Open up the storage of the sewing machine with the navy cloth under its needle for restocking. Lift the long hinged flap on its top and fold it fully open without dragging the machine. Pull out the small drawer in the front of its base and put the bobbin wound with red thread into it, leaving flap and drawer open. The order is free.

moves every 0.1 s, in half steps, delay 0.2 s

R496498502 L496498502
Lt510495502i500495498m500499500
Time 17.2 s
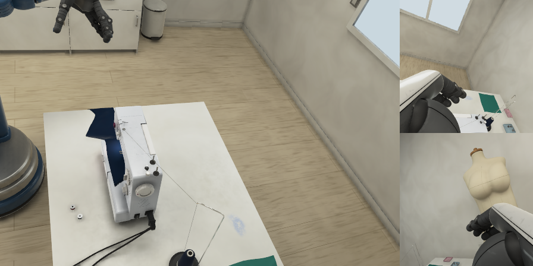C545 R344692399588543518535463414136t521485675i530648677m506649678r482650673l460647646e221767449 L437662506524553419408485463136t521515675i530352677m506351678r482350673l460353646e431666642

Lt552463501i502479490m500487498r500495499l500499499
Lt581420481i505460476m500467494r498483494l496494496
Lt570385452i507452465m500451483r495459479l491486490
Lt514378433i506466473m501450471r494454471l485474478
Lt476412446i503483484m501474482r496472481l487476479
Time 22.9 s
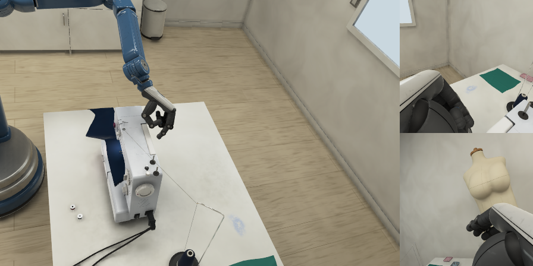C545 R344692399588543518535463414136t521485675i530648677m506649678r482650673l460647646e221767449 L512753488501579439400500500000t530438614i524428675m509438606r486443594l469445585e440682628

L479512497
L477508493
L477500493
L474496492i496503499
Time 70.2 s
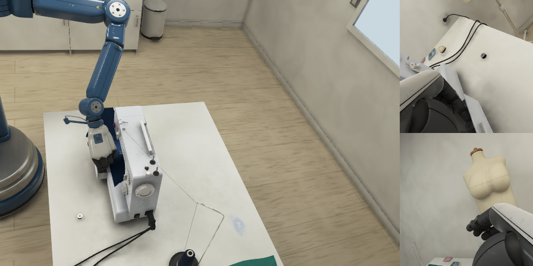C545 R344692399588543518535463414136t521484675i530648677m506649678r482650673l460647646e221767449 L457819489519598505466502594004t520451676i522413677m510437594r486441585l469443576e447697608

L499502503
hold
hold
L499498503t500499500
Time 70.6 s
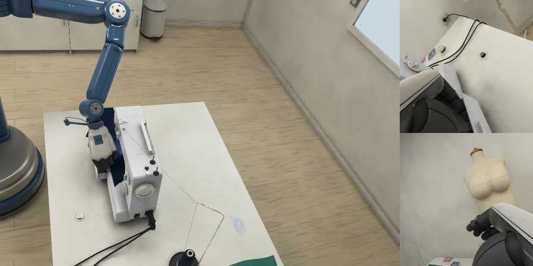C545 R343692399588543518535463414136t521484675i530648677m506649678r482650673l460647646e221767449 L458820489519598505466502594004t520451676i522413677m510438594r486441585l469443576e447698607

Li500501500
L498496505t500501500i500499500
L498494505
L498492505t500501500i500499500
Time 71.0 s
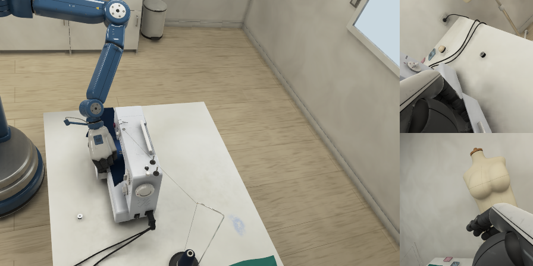C545 R344692399588543518535463414136t521484675i530648677m506649678r482650673l460647646e221767449 L458820489519598505466502594005t520452676i522413677m510438594r486441585l469443576e447698607

L497490504t500502500i499498500
L495480503t501506500i500496500m500500503r500502504l501501503
L491468500i499497500m499499505r500502506l501502504
L486456498m499498505r500501507l501502504
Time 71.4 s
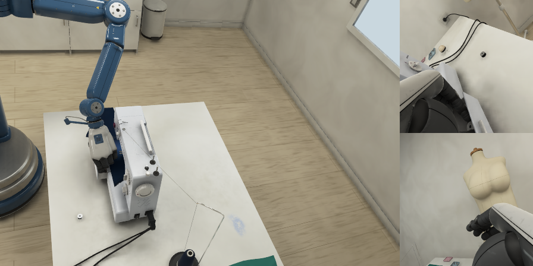C545 R344692399588543518535463414136t521484675i530648677m506649678r482650673l460647646e221767449 L458819490519598505466502594007t520453676i522412678m510437595r486441585l469443576e447698608

L485448496i499499501m499500503r500500503l501501503
L482442495501500497500m500500503r500500503l500500503
L480442494504500494500t500501501m500500503
L472444491503498492500m500500503l500500502
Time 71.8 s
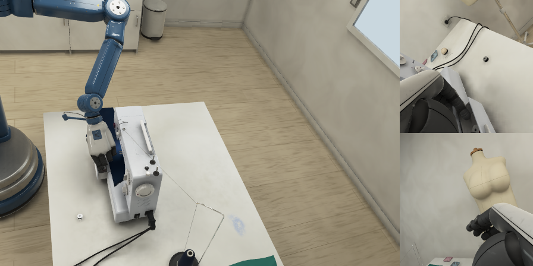C545 R344692399588543518535463414136t521484675i530648677m506649678r482650673l460647646e221767449 L456812489519598505466502594015t521458676i521408678m509436600r486442591l470445581e446697612

L465446488500494491500r500500501
L449448480496486491500m500501502
L434448472490478489500i501500500m499501502
L420444462487472486500
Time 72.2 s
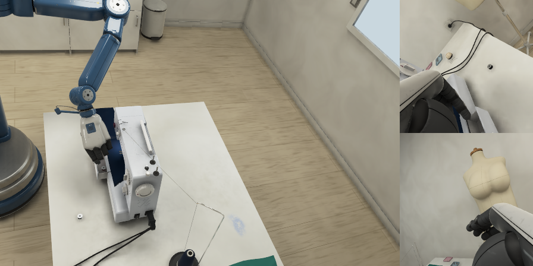C545 R344692399588543518535463414136t521484675i530648677m506649678r482650673l460647646e221767449 L451801488524597506464504593015t521459677i521408679m509437603r486443593l470445584e446696614

L417440455486468484500
L422434446486468484500m500500501
L428432441486468484500m500500501
L435432438486468484500
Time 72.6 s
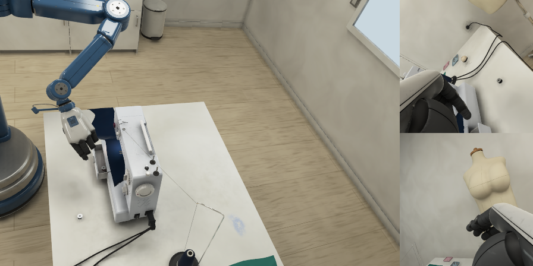C545 R344692399588543518535463414136t521484675i530648677m506649678r482650673l460647646e221767449 L438789481531595501448516584015t521459677i522408679m508438605r486443594l470445584e448696602

L439436440489470485500m499500500
L448446450490474487500e492488360
L458454458493480490500e486492385
L476472476497488493500e491494429
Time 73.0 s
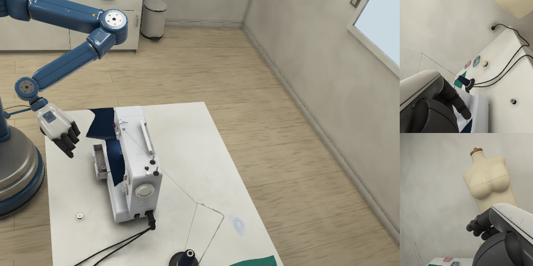C545 R344692398588543518535463414136t521484675i530648677m506649678r482650673l460647646e221767449 L426776469539592498434530569015t521459677i522407679m508438605r486443594l470445584e449696576

Lm499500500e495496465
Li500500499
Lm499500500
Li501500500
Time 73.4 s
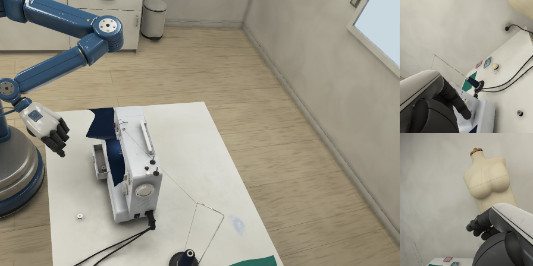C545 R343693398588543518535463414136t521484675i530648677m506649678r482650673l460647646e221767449 L421770463544590499429535561015t521459677i523408679m507438605r486443594l470445584e448694562

L496498500m499500500
Li501499501
L496498500i501500500m499500500
Li502500500m499500500
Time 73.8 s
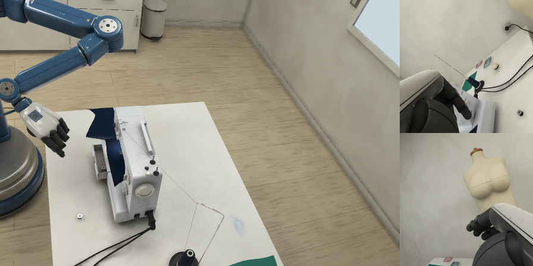C545 R343692399588543518535463414136t521484675i530648677m506649678r482650673l460647646e221767449 L421770463544590499429535561015t521459677i524408678m507438606r486443594l470445584e448694561

L496498502
L496498502m499500500
Li500499500
hold
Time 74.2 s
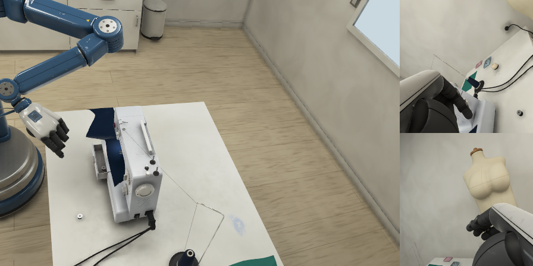C545 R344692399588543518535463414136t521484675i530648677m506649678r482650673l460647646e221767449 L420770463544590499429535561014t521459677i526409678m506438606r486443594l470445584e448694561

Li500499500
Lm499500500
hold
hold
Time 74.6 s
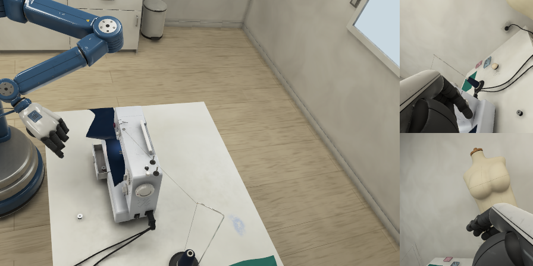C545 R344692399588543518535463414136t521484675i530648677m506649678r482650673l460647646e221767449 L420770463544590499429535561015t521459677i527408678m505438606r486443594l470445584e448694561

Li501499500
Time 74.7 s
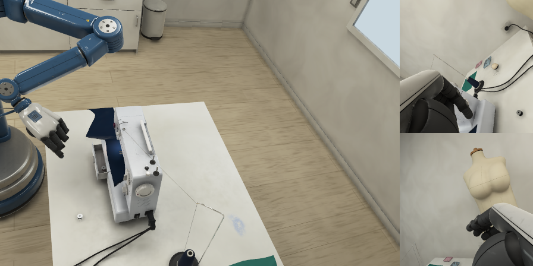C545 R344692399588543518535463414136t521484675i530648677m506649678r482650673l460647646e221767449 L420770463544590499429535561015t521459677i527408678m505438606r486443594l470445584e448694561

Lm499500500
hold
hold
Lm499500500
hold
Li501500500
Lm499500500
hold
Lm498500500
hold
hold
Li500499500
done
